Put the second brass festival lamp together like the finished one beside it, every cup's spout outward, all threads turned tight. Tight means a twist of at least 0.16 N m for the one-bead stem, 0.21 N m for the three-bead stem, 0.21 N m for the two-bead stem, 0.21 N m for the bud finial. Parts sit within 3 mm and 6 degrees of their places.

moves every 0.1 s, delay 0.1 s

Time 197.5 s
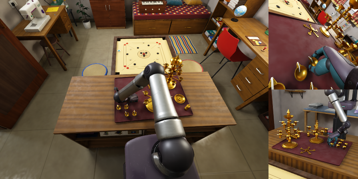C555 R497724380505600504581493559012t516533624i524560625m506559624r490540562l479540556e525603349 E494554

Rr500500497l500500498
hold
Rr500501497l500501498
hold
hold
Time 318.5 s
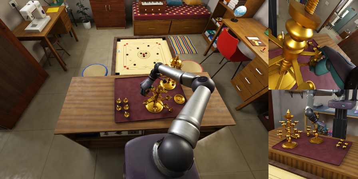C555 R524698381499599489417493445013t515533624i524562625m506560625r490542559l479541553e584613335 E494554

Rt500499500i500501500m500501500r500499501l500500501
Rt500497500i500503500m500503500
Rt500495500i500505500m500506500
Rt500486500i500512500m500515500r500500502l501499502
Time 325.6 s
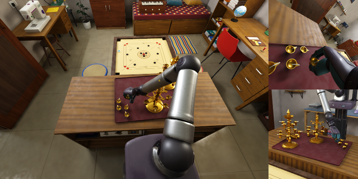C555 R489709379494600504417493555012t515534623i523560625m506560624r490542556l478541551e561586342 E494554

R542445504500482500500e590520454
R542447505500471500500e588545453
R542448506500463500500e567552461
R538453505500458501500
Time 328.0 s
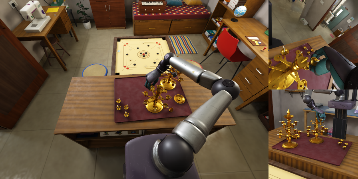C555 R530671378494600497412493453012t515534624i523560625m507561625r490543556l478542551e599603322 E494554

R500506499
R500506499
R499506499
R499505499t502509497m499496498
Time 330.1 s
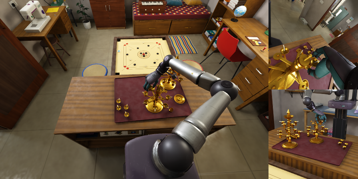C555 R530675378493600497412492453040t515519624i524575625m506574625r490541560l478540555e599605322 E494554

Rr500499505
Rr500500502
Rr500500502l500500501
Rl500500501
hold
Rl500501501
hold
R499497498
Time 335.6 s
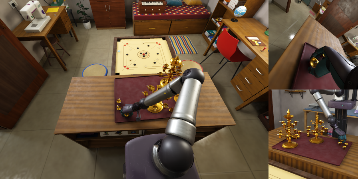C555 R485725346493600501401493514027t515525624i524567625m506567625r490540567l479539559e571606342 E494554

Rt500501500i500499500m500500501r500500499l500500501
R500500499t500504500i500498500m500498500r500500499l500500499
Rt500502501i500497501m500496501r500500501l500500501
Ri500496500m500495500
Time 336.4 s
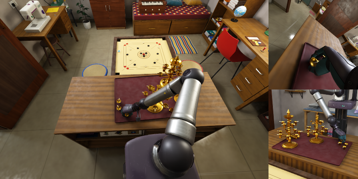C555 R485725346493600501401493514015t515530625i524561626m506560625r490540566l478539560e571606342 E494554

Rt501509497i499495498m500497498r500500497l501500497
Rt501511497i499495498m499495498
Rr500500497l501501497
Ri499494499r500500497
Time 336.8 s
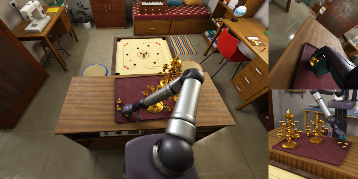C555 R485725346493600501401493514012t515533624i524560625m506560624r490540563l479539557e571606342 E494554

Rr500500497l500500498
Rr500500497l500500498
hold
Ri499494498r500501497l500501498
hold
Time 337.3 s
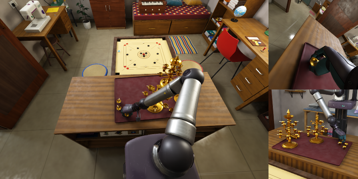C555 R485725346493600501401493514012t515533624i524560626m506559624r490540559l479540554e571606342 E494554

hold
R500488499r500501498l500501498
R501475499500498500500
R505459501500493500500
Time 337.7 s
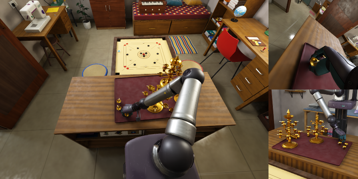C555 R485723346493600501401493514012t515533624i524560625m506559624r490541557l478541552e571606342 E494554

R511449502500487500500r499502499
R520445506500477500500e567517459
R529445509500469500500e559529459
R534450510500463500500e543528467
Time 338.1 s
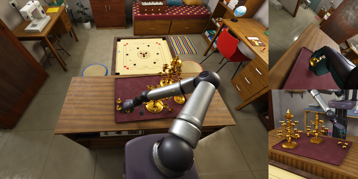C555 R489707347494600500400494496012t515533624i524560625m506559624r490543556l478542551e584603335 E494554

R536456511499459501500
R536462510499458501500
R536466510499457500500
R535468510499458500500
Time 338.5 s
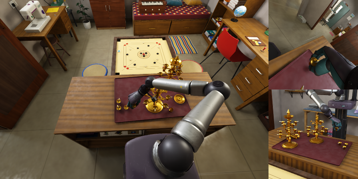C555 R501692351494600497412494452012t515533624i524560625m506559624r490543556l478542551e596610326 E494554

R535469510499458500500
R535469511499458500500
R535469511499457500500
R534469511500457499500
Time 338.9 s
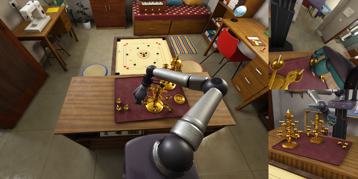C555 R514682355496600495445493417012t515533624i524560625m506559624r490543556l478542551e593607328 E494554

R534470510500457499500
R534472510500458499500
R533475510499460499500e482471508
R528483508499466499500e481468507
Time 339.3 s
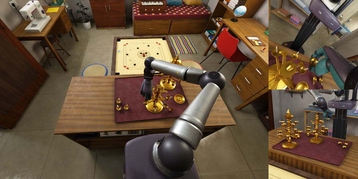C555 R525672358499600494491494401012t515533624i524560625m506559624r490543556l478542551e588601332 E494554

R522492506500473499500e483470505
R513498503500483499500e488480503
hold
hold
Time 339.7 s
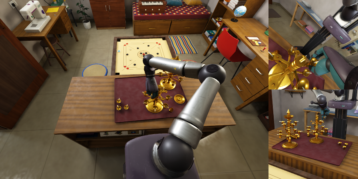C555 R533669360501600493520493402012t515533624i524560625m506559624r490543556l478542551e583591333 E494554

hold
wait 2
Ri499493498m500498500
R500500499
hold
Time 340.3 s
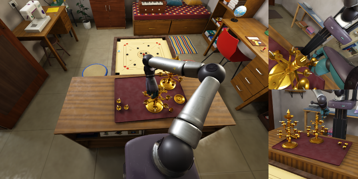C555 R533670361502600493521493402012t515533624i524560625m506559625r490543556l478542551e582590333 E494554

hold
R500500499500501500500
R500501498500503500500
R501503498500504500500
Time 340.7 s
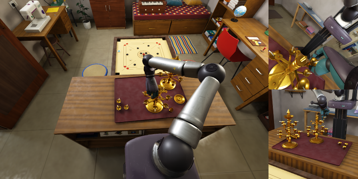C555 R533670361502600493520493402012t515533624i524560625m506559625r490543556l478542551e582590334 E494554

R501504498
R501505498
R500506498
R500506499
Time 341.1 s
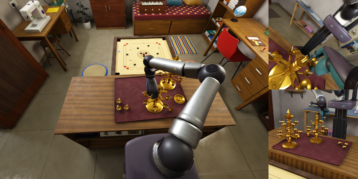C555 R533671360501600493517493402012t515533624i524560625m506559625r490543556l478542551e583591333 E494554

R500506499
R500506499
R500506499
R500505499
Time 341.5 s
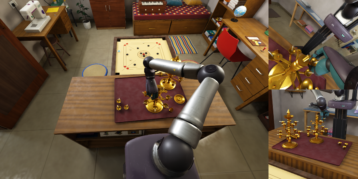C555 R533674360502600493517493402012t515533624i524560625m506559625r490543556l478542551e582592334 E494554

hold
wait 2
Rt501504499i499496499m500499499
Rt500499500i500499500m500499500
Rt500498500i500502500m500502500
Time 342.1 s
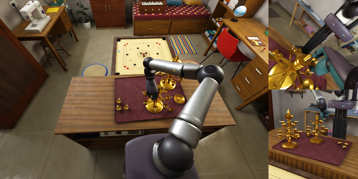C555 R533675360502600493517493402012t515532624i524560625m506559625r490543556l478542551e582593334 E494554

Rt500496500i500504500m500505500
R500499499t500490500i500512500m500513500r500499502l500499501
Rt500488500i500514500m500514500r501497503l501497503
Rr500499505l501498505
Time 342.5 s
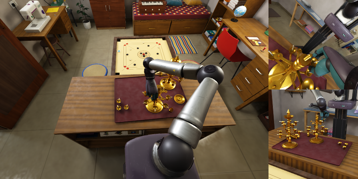C555 R533675360501600493517493402023t515527624i524565626m506565625r490543556l478541551e582593334 E494554

Ri500504500r500499504
Rr500501505l500500502
Rr500499505l500500502
Rr500499503
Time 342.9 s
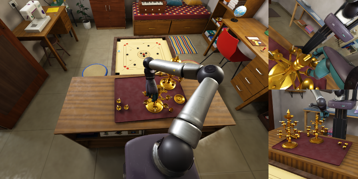C555 R533675360501600493517493402042t515518624i524575626m506575625r490541562l478539556e582593334 E494554

Rr500500502l501500502
Rr500500501
Rl500500502
hold
Rl500500501
R500498499i500499500
R500488499t500501501
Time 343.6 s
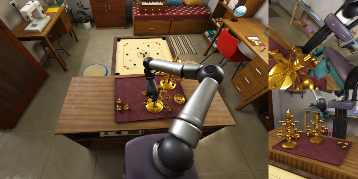C555 R533675360501600493517493402042t515518624i524575626m506575625r490540566l478539559e582593334 E494554

R499475499500499500500
R492460499500495500500e488467497
R482455499500490500500e478464501
R464470500500480500500e459469512
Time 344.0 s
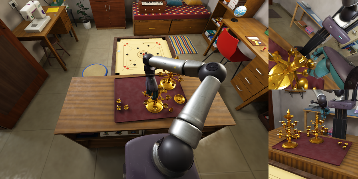C555 R531666360502600493520493402041t515519625i524574626m506575625r490540566l478539559e581589333 E494554

R448492501500470500500e442482522
R437511502500464500500e427489527
R433519502500462500500e423498526
R434522501500461500500e420499520
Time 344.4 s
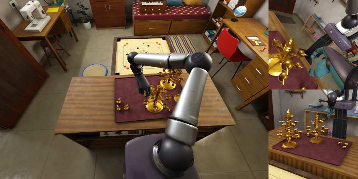C555 R515663361504600494551493414041t515519625i524574626m506575625r490540566l478539559e565580339 E494554

R435523501500461500500e422505515
R436526501500461500500e421505508
R440531501500463500500e427513505
R455542500501467500500
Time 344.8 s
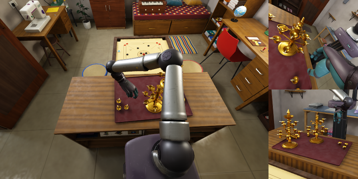C555 R493672362506600496584492446041t515519625i524574626m506575625r490540566l478539559e539581345 E494554

R472554500501472501500
R488563499500477501500
R496567499500481501500
R499567499500483500500
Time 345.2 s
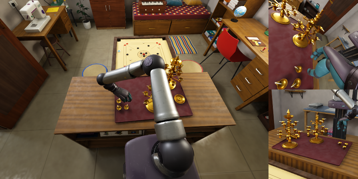C555 R483690363507600498597493475041t515519625i524574626m506575625r490540566l478539559e522589346 E494554

R501565499501484500500
R501555499501486500500
R502543498501490501500
R501525498500494501500
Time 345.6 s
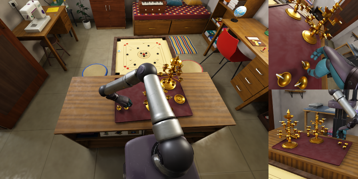C555 R483711363508600499599492493041t515519625i524574626m506575625r490540566l478539559e516602348 E494554

hold
hold
R501500499
hold
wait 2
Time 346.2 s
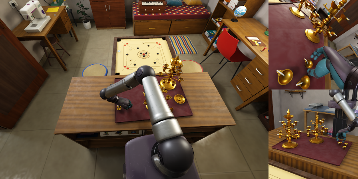C555 R483716362507600499600493496041t515519625i524574626m506575625r490540566l478539559e515606348 E494554

hold
R502498500
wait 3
R500504499501500500500
R500509499
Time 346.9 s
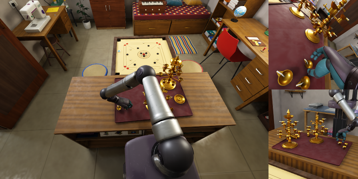C555 R483715363507600499600493496041t515519625i524574626m506575625r490540566l478539559e515606348 E494554

R500513499
R501514499t500502500i500499500
R501513500t501506499i499497500m500498500
R501511500t500504500i500496500m500496500
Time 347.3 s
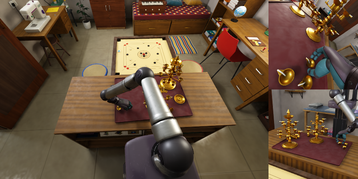C555 R483720363507600500600493496039t515520625i524574626m506575625r490540566l478539559e514609347 E494554

R501510499t500503500m500496500
R501508499t500502500i500498500m500499500
R501507499t500508498i499496499m500498499r500500498l500500499
R501506499t500501500i500499500m501500500r500500501l501500500
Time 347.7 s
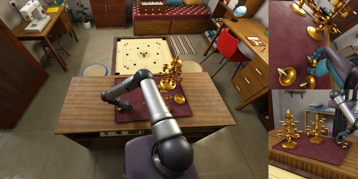C555 R483723363507600500600493496031t515525624i524570625m506571625r490540566l478539559e513612347 E494554

R501504499t500504500i500498500m500498500r500500499
Rt500499501m500497501r500500501l500500501
Rt500501500i500499500m500500501
Rt500505499i500496500m500498500r500500499l500500499
